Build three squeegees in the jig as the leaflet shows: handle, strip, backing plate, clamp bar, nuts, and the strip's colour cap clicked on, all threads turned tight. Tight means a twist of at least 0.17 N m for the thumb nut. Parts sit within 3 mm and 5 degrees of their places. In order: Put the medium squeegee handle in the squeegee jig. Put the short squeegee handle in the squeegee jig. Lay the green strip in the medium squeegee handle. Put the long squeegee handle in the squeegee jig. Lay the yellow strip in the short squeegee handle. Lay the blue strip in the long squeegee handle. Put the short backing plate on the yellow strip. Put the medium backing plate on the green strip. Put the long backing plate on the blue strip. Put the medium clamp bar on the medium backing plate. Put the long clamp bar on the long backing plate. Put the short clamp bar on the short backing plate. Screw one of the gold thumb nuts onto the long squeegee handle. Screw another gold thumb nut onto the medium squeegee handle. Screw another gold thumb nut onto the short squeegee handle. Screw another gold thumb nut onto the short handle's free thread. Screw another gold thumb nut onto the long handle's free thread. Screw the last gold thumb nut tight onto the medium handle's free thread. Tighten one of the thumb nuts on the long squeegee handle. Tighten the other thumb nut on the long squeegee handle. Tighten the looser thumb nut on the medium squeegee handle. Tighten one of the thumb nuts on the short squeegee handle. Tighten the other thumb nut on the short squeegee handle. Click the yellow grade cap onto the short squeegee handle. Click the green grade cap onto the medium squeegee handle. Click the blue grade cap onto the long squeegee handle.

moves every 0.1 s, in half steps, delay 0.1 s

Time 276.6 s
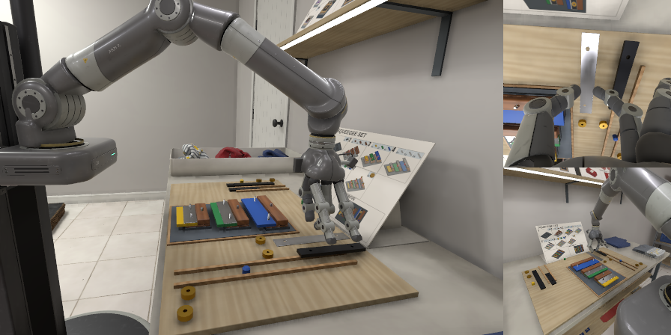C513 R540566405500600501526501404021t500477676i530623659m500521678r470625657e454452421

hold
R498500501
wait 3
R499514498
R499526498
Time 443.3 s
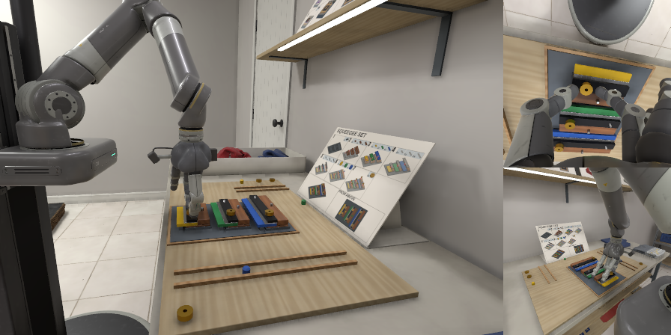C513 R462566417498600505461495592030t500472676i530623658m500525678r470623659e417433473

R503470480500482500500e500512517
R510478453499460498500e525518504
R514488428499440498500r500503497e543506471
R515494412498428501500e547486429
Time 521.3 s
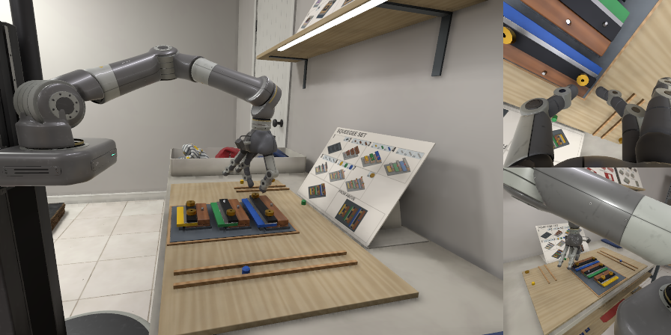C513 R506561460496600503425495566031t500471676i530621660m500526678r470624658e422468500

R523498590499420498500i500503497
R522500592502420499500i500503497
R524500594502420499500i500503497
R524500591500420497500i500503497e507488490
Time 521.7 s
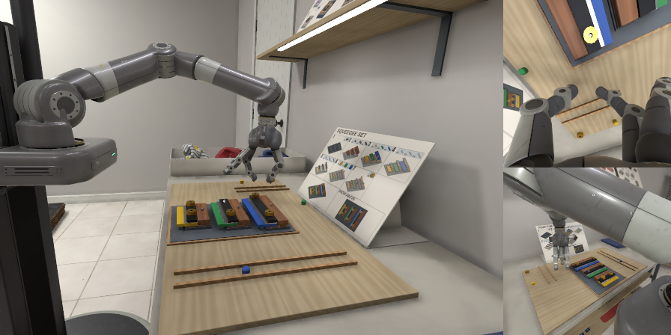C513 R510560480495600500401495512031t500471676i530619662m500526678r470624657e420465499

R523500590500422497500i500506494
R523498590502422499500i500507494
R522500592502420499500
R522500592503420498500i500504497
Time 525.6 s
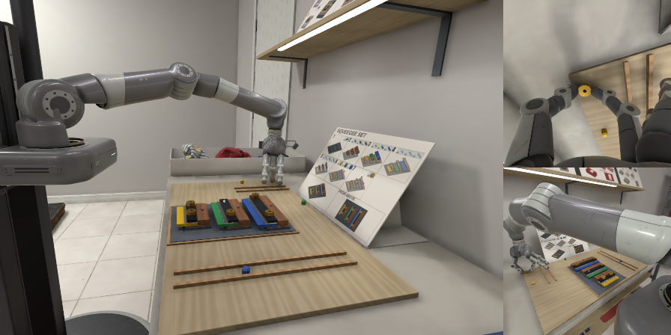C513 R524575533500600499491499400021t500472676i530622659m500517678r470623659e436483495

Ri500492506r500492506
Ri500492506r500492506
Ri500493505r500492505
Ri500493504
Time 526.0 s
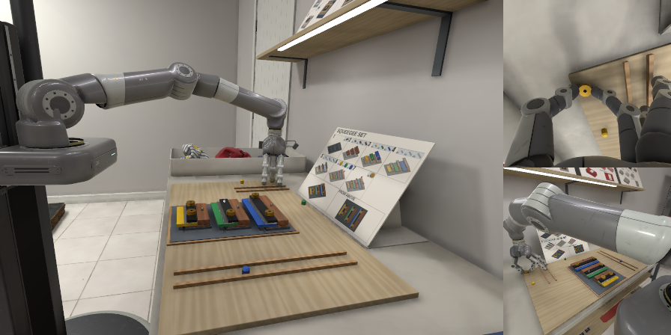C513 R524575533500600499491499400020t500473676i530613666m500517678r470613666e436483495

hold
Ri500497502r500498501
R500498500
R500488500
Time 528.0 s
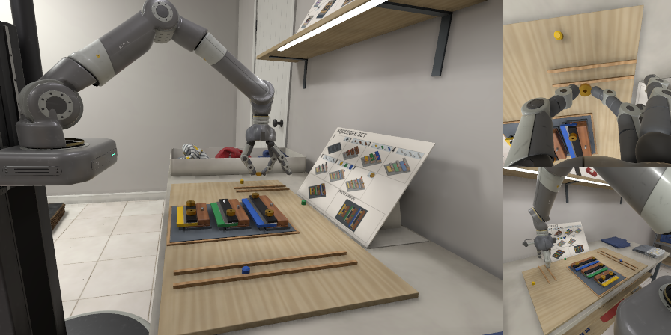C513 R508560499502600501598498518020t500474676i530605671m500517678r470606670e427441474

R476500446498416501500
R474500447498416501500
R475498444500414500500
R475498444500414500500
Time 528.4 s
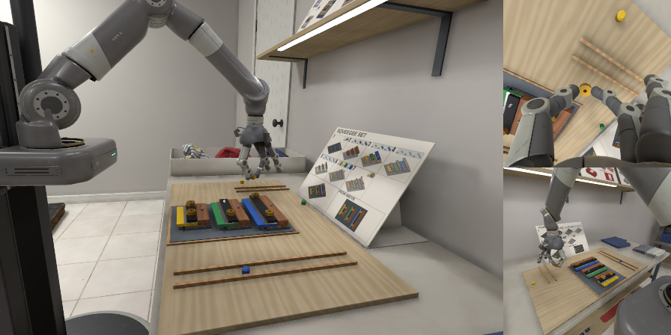C513 R502560487501600501567498575020t500474676i530605671m500517678r470606670e426433462

R473500446498414501500
R474500447498414501500
R476500446500416500500
R475498444501416502500
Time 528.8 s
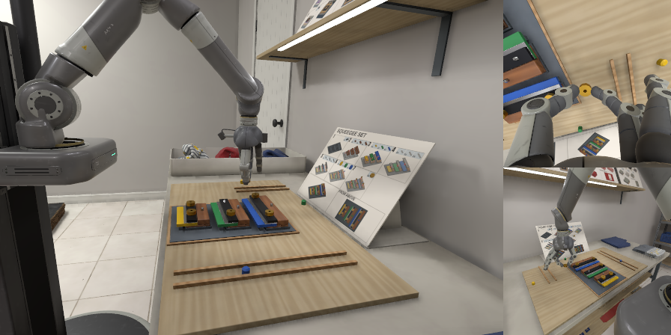C513 R497560475501600502505498600020t500474676i530605671m500517678r470606670e426427450

R473500446498414501500
R474500447498414501500
R474500447500416500500
R476500446500416500500e487486462
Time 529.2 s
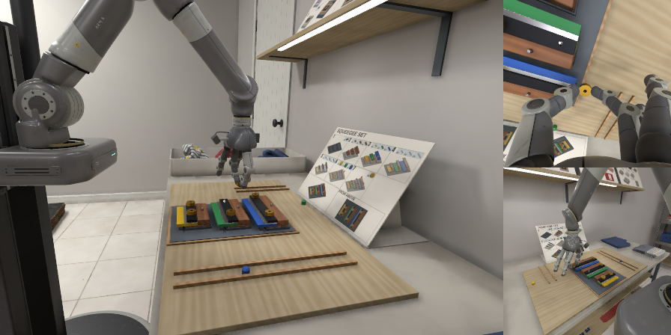C513 R491560463499600502443498582020t500474676i530605671m500517678r470606670e424423438

R475500444498414501500e487488465
R472498448500414503500e487490462
R476500453501424502500
R485500466500448500500
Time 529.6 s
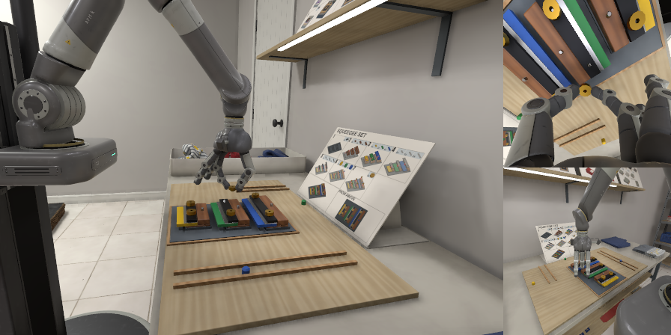C513 R485560451498600501405498530020t500474676i530605671m500517678r470606670e421421429

R492500481498468501500
R492500486498476501500
R491500484500476500500e496498481
R493500483500476500500e499500461
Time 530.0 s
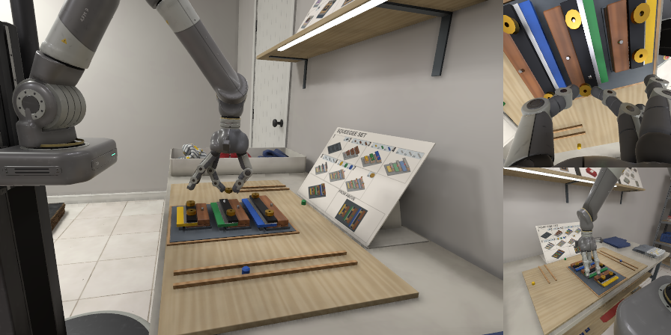C513 R483560446498600500400498503020t500474676i530605671m500517678r470606670e420420425

R495506486500478500500e507506455
R495516489500484500500e514510465
R496518495500490500500e513510481
hold
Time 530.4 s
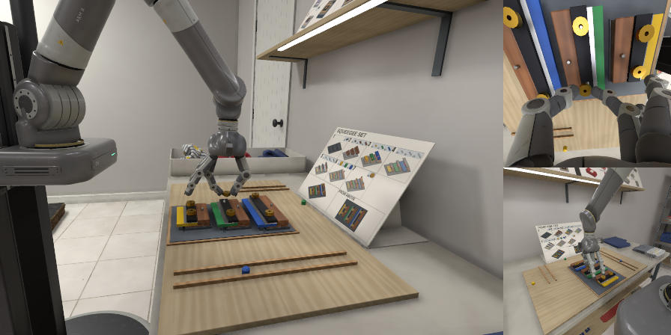C513 R481563444498600500401498488020t500474676i530605671m500517678r470606670e421421417

hold
R499500498
hold
hold
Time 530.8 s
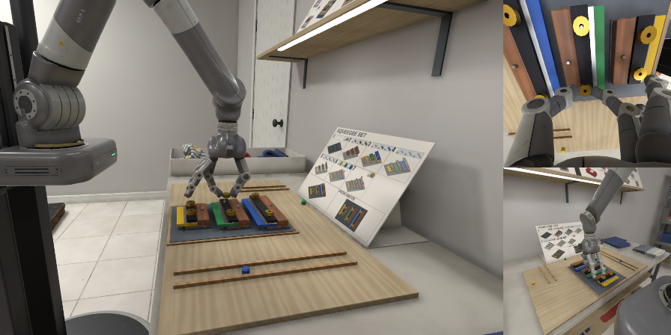C513 R481563443498600500401498488020t500474676i530605671m500517678r470606670e422421416

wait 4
R497502500
R496504501501498502500i500501499m500495498e503504490
R496506501t500503499i500502499r500501500e507506485
R497508500i500502498r500502499e508506487
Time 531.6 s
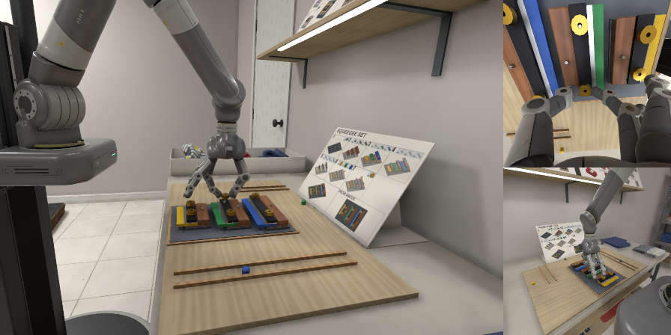C513 R481564444497600500401497487020t500474676i530606671m500517678r470606670e422422416

R498508501i500502498e507506490
R500506500i500502499m500496499r500502499e506506491
R500504500m500495499e504502495
Ri500502499e503500498
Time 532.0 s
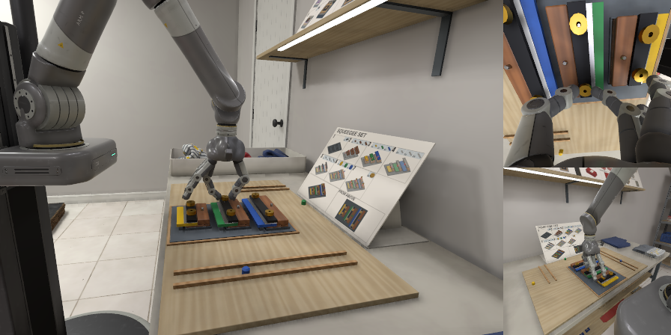C513 R480566444497600500401497487020t500474676i530609669m500517678r470609669e424423413

hold
hold
R501500502500548500500
R501500502500596503500
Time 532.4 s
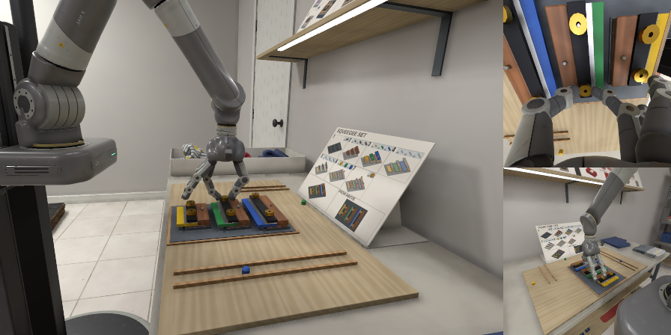C513 R480566444497600500400497492020t500474676i530610668m500517679r470609669e424423413

R502500503500612503500
R501500502501612502500r500501499
R501500502503612500500
R503500500501610502500
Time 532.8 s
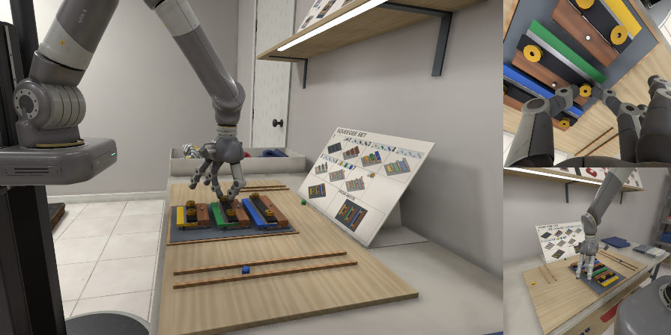C513 R480566444497600503429496570019t500474676i530610668m500517679r470610669e423422418

R503500500501608502500
R502500499500606500500
R502500499500606500500
R502500499500606500500
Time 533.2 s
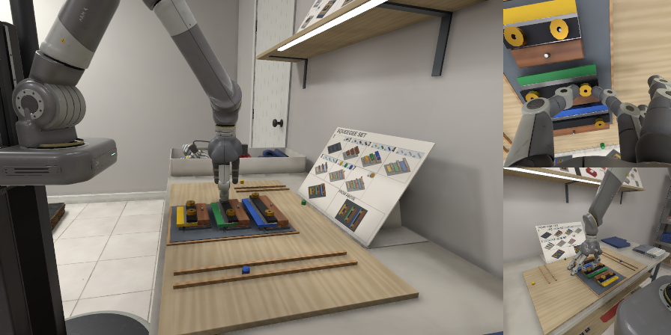C513 R481566444501600505504495600020t500474676i530610668m500517679r470610668e421420424

R500500497500604500500
R499500498500602500500
R499500498500600500500
R499500498500600500500
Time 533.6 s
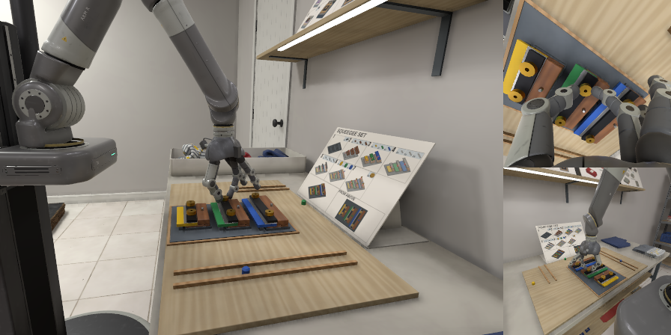C513 R481566444504600503575495566020t500474676i530610668m500517679r470610668e419419431

R499500498500600500500
R499500498500602500500
R499500498500602500500
R499500498500604500500
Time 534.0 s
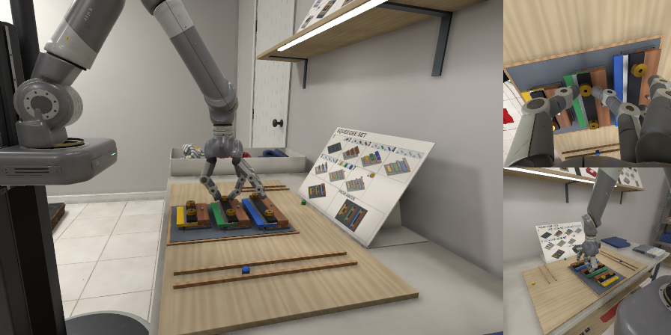C513 R482566444505600500600495493020t500474676i530610668m500517679r470610668e417419438

R499500498500606500500
R498500501498608501500
R498500501498608501500e496514552
R498500501500610500500
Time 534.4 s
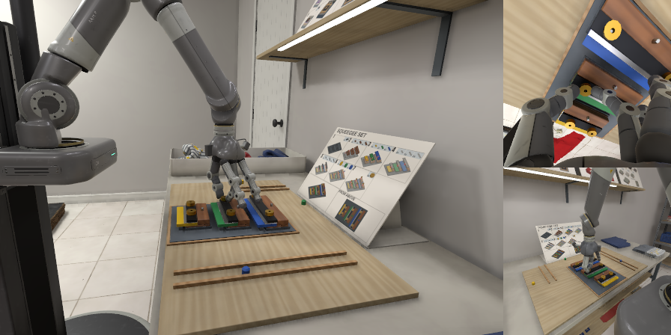C513 R481566443502600496562495422020t500474676i530610668m500517679r470610668e416420447

R498500501500610500500
R498500501500610500500
R498500501500612500500
R498500501500612500500
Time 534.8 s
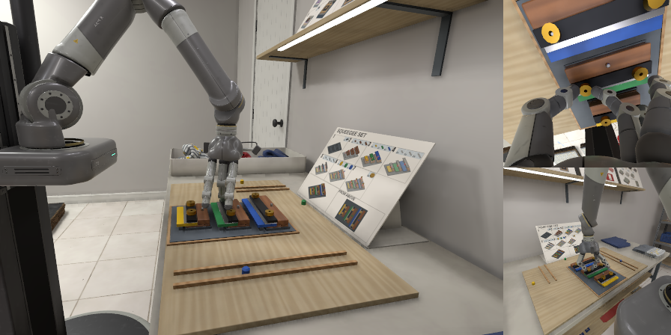C513 R481566443498600495481495402020t500475676i530610668m500518679r470610668e416424458

R498500501500610500500
R500500503500610500500
R500500503498610501500
R501500502498610501500
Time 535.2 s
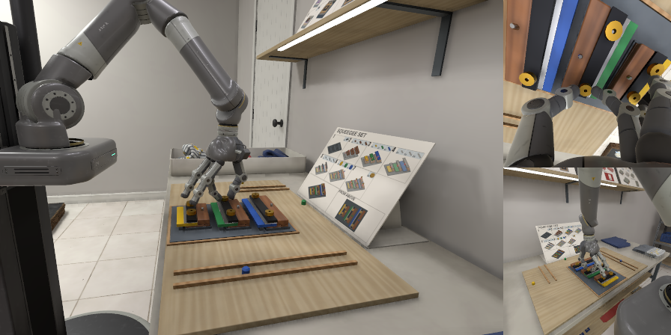C513 R480566443495600498413495451020t500475676i530610668m500518679r470610668e415429468

R501500502500610500500m500494497
R501500502500610500500
R500500500500606500500t500501500
R500500500500584500500
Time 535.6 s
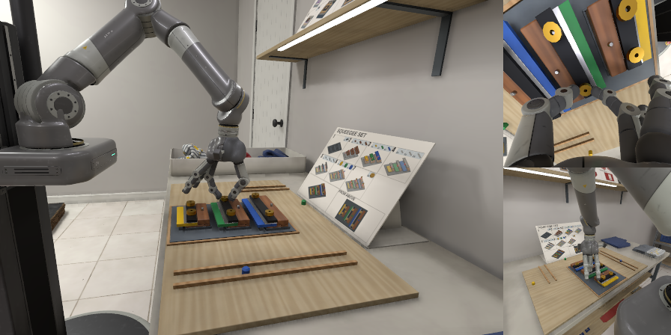C513 R481566444495600502406495534019t500474676i530610668m500517678r470610668e415436479

R500500500500564500500
R502500499500556500500
R502502499500550500500e497538540
R500500500500528500500
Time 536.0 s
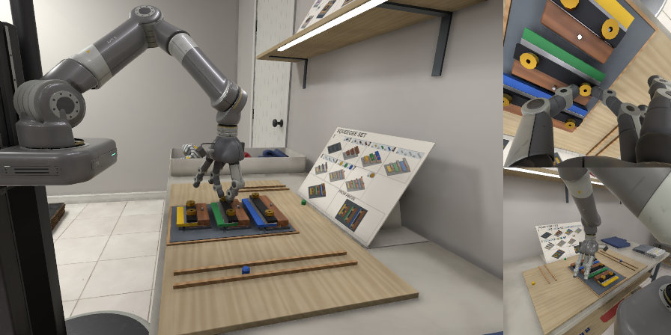C513 R481566444497600504435495576020t500474676i530610668m500517678r470610668e414442486

R500500500
hold
hold
Rm500496499
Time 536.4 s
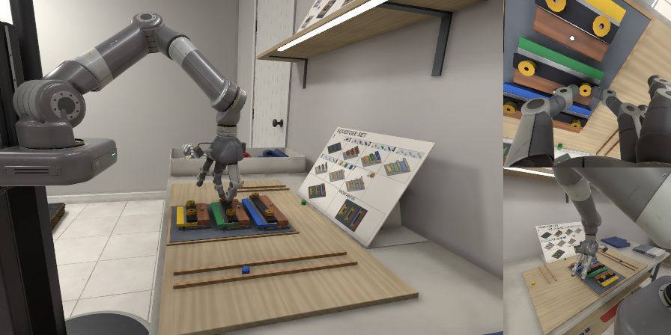C513 R481566444497600505441495580020t500474676i530610668m500517678r470610668e414445490

Rt500501500m500499500
Rt500499500m500501500
Rt500497500m500502500
Rt500496500m500503500
Rt500496500m500504500
Rt500499500
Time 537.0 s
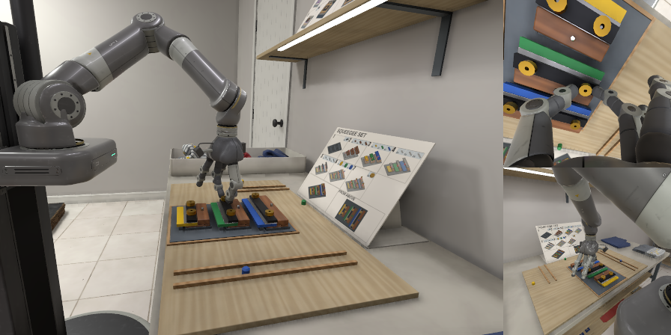C513 R481566444497600504440495580025t500471676i530610668m500519678r470610668e414445490

Rt500501500i500507495m500505500r500507495
Ri500511492m500504500r500510492
Rt500502500i500512491r500511492
Rm500502500r500508494
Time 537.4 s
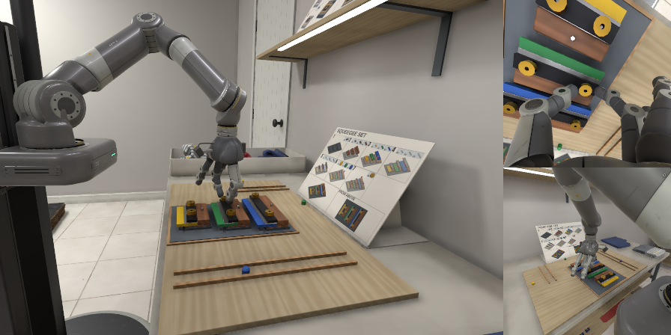C513 R481566444497600504440495580030t500471676i530618663m500524678r470617663e414445490

Ri500505496r500505496
hold
R500500500500490500500
R500500497500448500500
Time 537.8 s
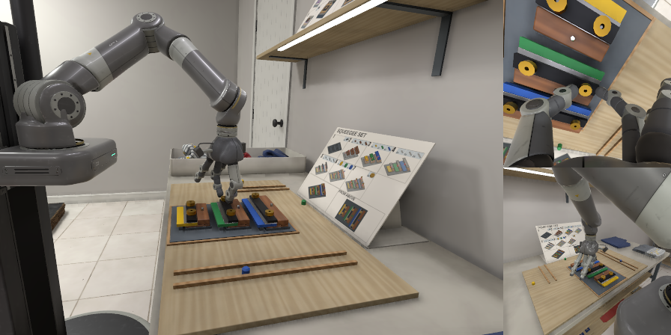C513 R481566444497600504440495580030t500472676i530624657m500526678r470624658e414445490

R500500497500408500500
R500500497500392500500
R502500499499388498500
R500498500499388498500
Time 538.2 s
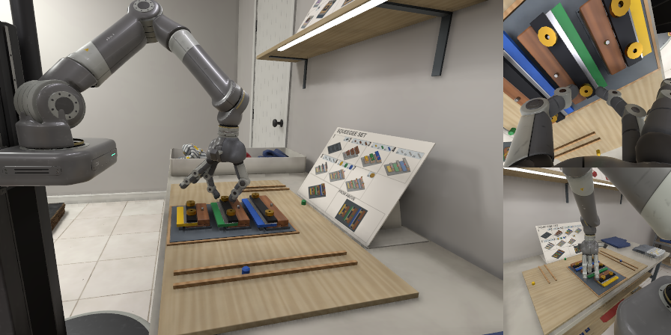C513 R481566444495600502403495522030t500472676i530624657m500526678r470624657e415439482

R500498500500390500500
R502500499500390500500
R502500499500390500500
R498500501500390500500
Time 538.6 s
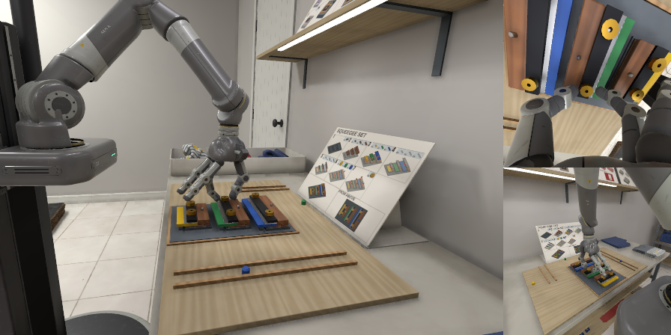C513 R481566444496600497420495440030t500472676i530624657m500526678r470624657e415431472

R498500501500390500500
R499498498500390500500
R499498498500390500500
R500500500500390500500
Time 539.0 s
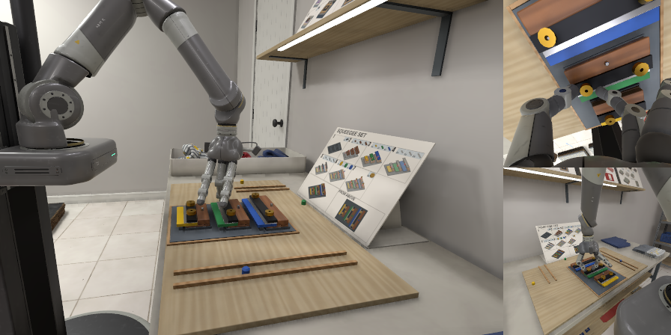C513 R481566443499600495494495400030t500472676i530624657m500526678r470624657e415425461

R500500500500390500500
R500500500500390500500
R499500498500390500500
R500500500500392500500
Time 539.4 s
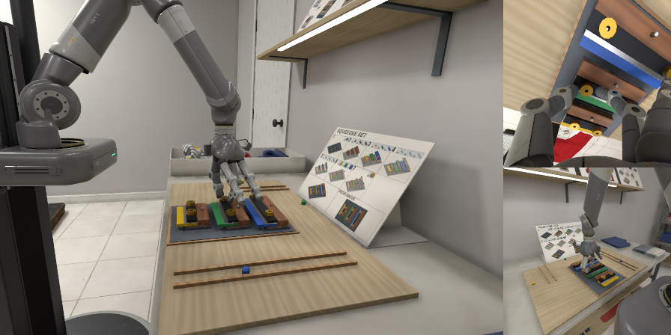C513 R481566444503600496572495430030t500472676i530624657m500526678r470624657e415421451

R500500500500394500500
R499498498501396502500
R499498498501396502500
R502500499500396500500
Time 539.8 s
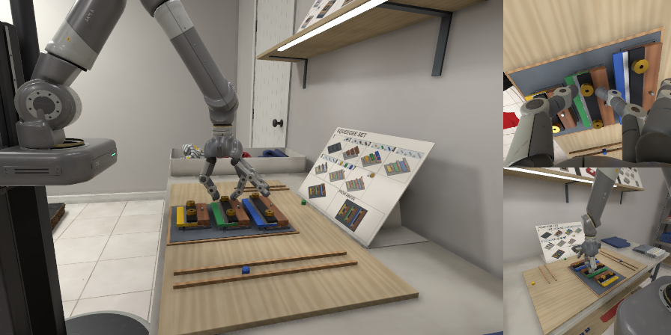C513 R481566444505600500600495506030t500472676i530624657m500526678r470624657e416419441

R500500500500398500500
R500500500501400502500
R500500497501400502500
R499500498500398500500
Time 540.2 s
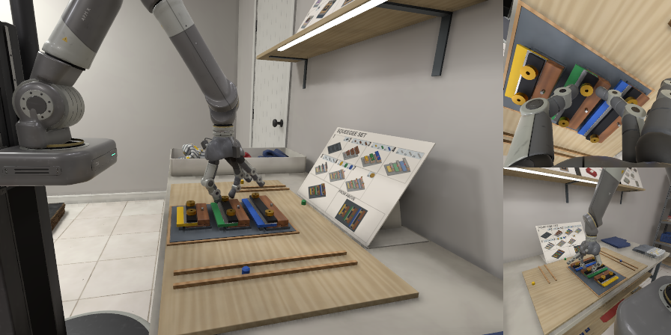C513 R481566444503600503566496575030t500472676i530624657m500526678r470624657e418419433

R500500500502396499500
R501500502500396500500
R502500499500396500500
R500500500501394502500
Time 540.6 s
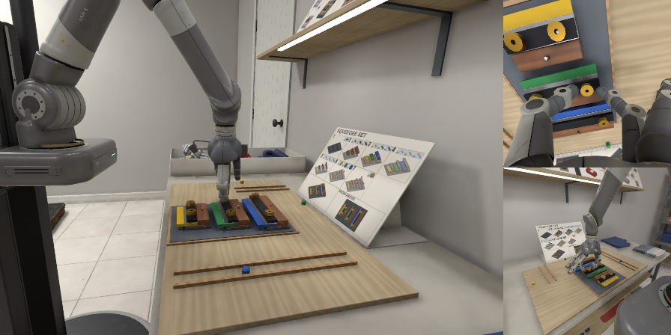C513 R481566444500600504491496599030t500472676i530624657m500526678r470624657e420420425

R500500500500392500500
R500500500500390500500
R500500500500390500500e512508482
R500502500500390500500
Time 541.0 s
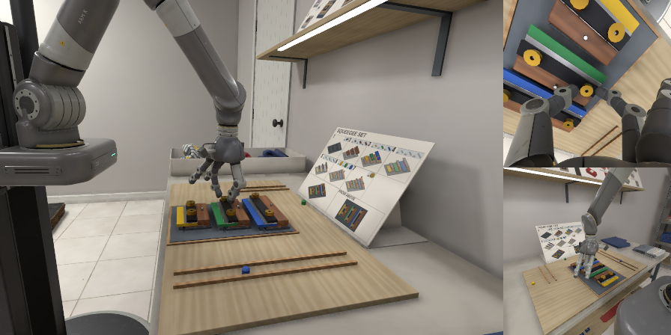C513 R481566444496600503419495559030t500472676i530624657m500526678r470624657e423422419

R498500501500388500500
R500500500500408500500
R500500500500452500500
hold
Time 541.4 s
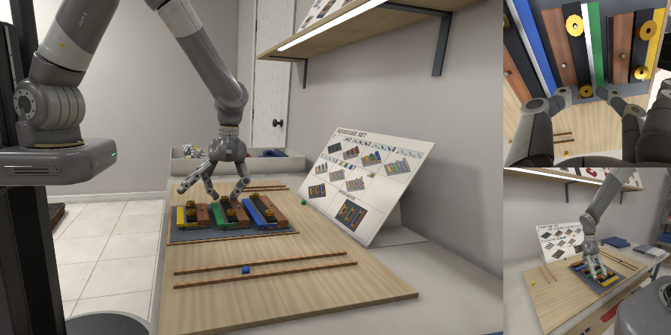C513 R481566444495600500401495489030t500472676i530624657m500526678r470624657e425423414

R500500500500500500500
R500500500
Rt500506500m500495500
hold
Rt500506500m500495500
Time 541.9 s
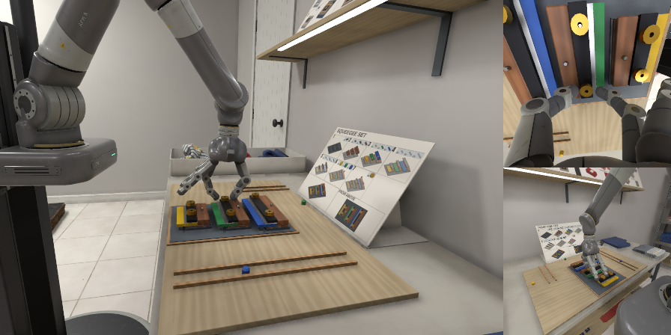C513 R481566444495600500401495487029t500473676i530624657m500525678r470624657e425424414

Rt500501500m500495500
Rm500495500
Rt500503499m500498499
Rt500505498i500498502m500496498r500496503
Ri500495504m500497498r500494505
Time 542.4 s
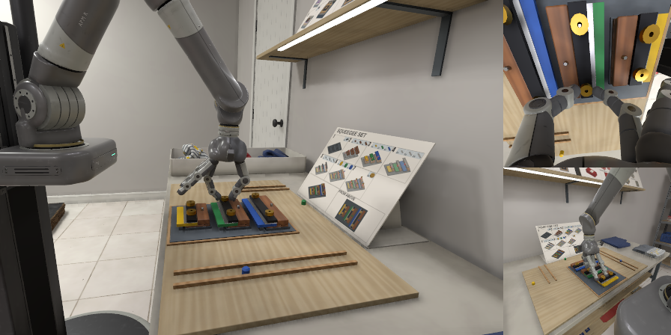C513 R481566444495600500401495488020t500476676i530624657m500520678r470624657e425424414

Rt500506499i500494505m500496499r500492506
Rt500505499i500495504r500493506
Ri500494505r500493505
Ri500494504r500495504
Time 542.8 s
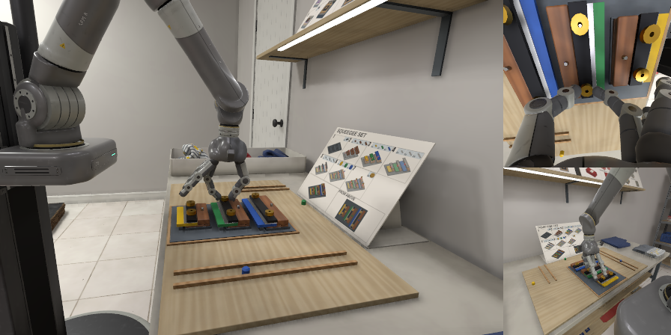C513 R481566444495600500401495488019t500477676i530619662m500520678r470617663e425424414

hold
R500500500500518500500
R500500500500562500500i500498502r500498501
R500500500500598500500
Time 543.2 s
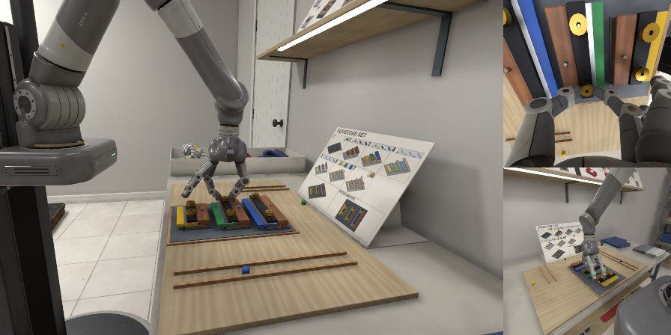C513 R481566444495600500400495493019t500477676i530613666m500520678r470612667e425423414

R498500501500610500500
R498500501500612500500i500500499m500495498
R498500501500610500500i500502498
R498500501500610500500i500501499
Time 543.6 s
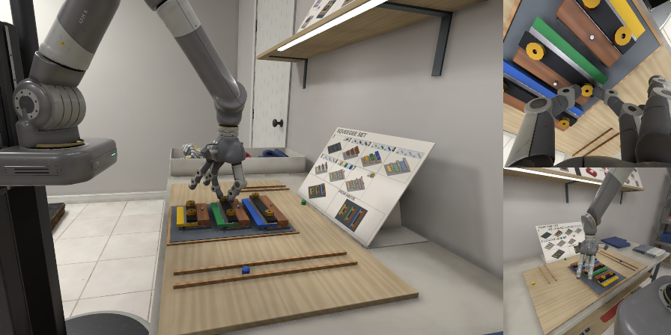C513 R481566444497600503426495568019t500478676i530611668m500520678r470610668e423422419

R498500501501608502500i500499501
R498500501500606500500
R498500501500606500500
R498500501500604500500
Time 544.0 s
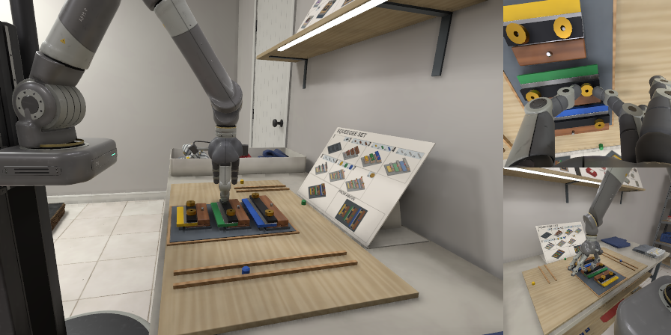C513 R481566444500600505501495600019t500477676i530611667m500520678r470610668e421420425

R500500500500604500500
R500500500500602500500
R500500503500600500500
R501500502500600500500
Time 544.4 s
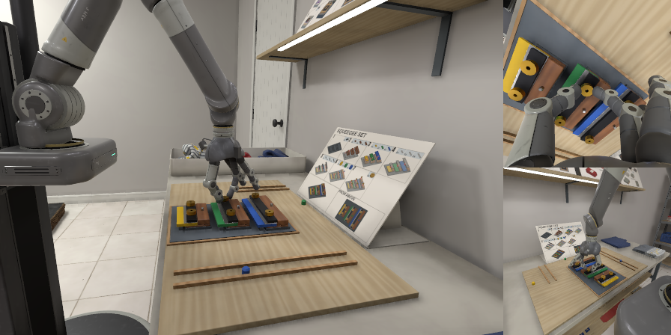C513 R481566444504600503573495568019t500477676i530611668m500520678r470610668e418419432

R501500502500600500500e492502543
R501500502500600500500
R501500502500602500500
R500500500500604500500
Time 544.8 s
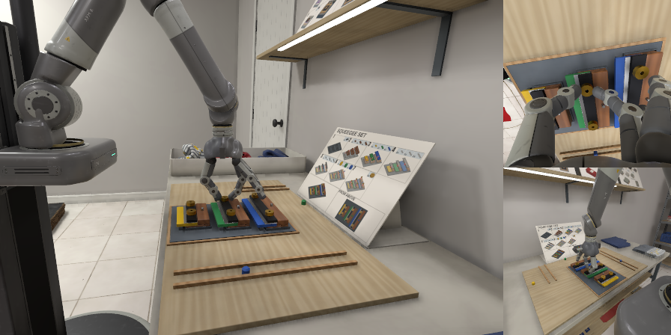C513 R481566444505600500600495497019t500477676i530611668m500520678r470610668e417419441

R500500500500606500500
R501500502500610500500
R501500502498610501500
R500500500498610501500
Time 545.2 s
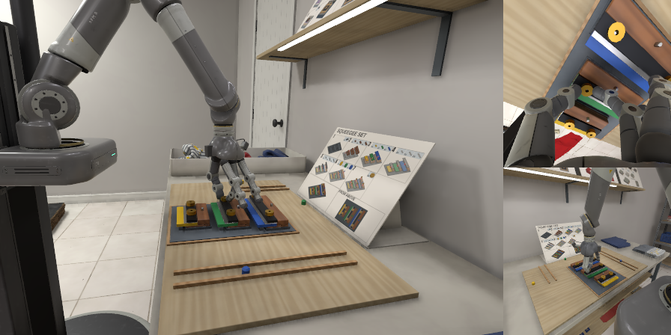C513 R481566444503600497565496424019t500478676i530611668m500520678r470610668e416421450

R502502499499610498500
R502502499499610498500
R502500499500612500500
R500500500500612500500e501528556
